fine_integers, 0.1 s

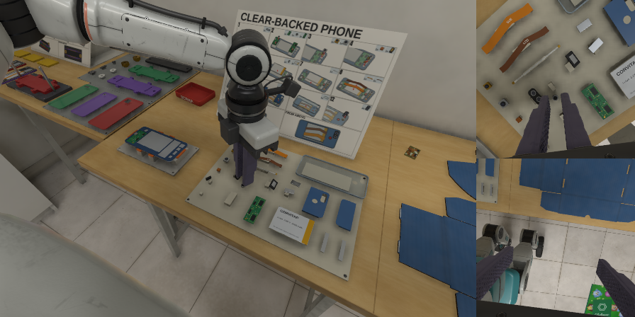R 279 -304 1199, 0 0 -100, 0 -100 0, 128. L 439 180 893, 0 0 -100, -50 -87 0, 18. Base. Head 28 46. Camera 141 38 1287, 61 33 -72, 47 -88 0
27917,-30438,119924,31412,-4,7,12800,43903,18009,89289,-30356,8089,-13,1800,0,0,0,4887,8009

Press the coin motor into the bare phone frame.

27918,-30438,119919,31412,-4,5,12800,43856,18097,88689,-30348,8113,-17,1500,12,0,-3,4881,8006
